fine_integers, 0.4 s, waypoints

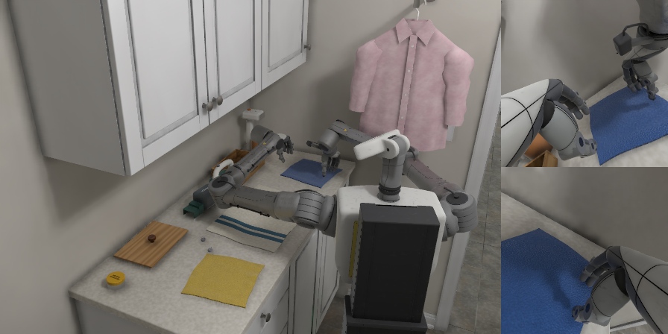R 758 157 35, 5 11 -99, 91 -42 0, 44, tips 14 21 134, 24 81 135, 6 81 135, -11 82 131. L 739 344 115, 26 -22 -94, -85 41 -34, 44, tips 14 -20 134, 25 -81 136, 6 -81 135, -11 -82 131. Base. Camera -1261 275 1061, 89 11 -45, 11 -99 -1
75792,15658,3528,-25865,-16605,-1542,4404,1364,2075,13446,2448,8127,13522,641,8071,13515,-1124,8156,13139,73870,34415,11539,-15697,25467,-5069,4447,1364,-2042,13382,2470,-8088,13580,638,-8129,13530,-1120,-8153,13131,0,0,0

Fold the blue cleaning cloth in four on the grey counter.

75726,15687,3551,-25868,-16623,-1591,4401,1369,2048,13450,2446,8142,13525,640,8076,13519,-1126,8141,13136,82680,30793,6189,-15161,28706,-1010,4461,1348,-2042,13383,2474,-8096,13581,641,-8130,13534,-1122,-8145,13129,-4,-1,0
